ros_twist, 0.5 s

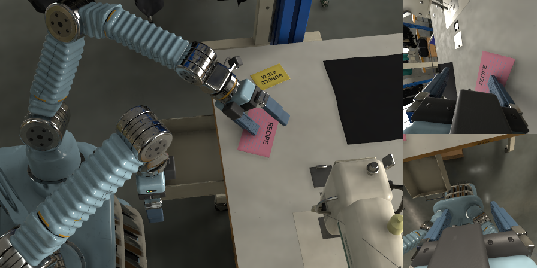R 344 -166 921, 0 0 -100, 0 -100 0, 94. L 611 21 833, 69 -36 -63, -56 30 -77, 92. Camera 385 -675 1964, 5 52 -85, 99 -11 -1

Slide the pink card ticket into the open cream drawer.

right_twist: {linear: {x: 0.000, y: 0.000, z: 0.000}, angular: {x: 0.00, y: 0.00, z: 0.00}}
right_gripper: {position: 0.094}
left_twist: {linear: {x: -0.051, y: -0.001, z: 0.016}, angular: {x: 0.07, y: 0.14, z: 0.00}}
left_gripper: {position: 0.094}
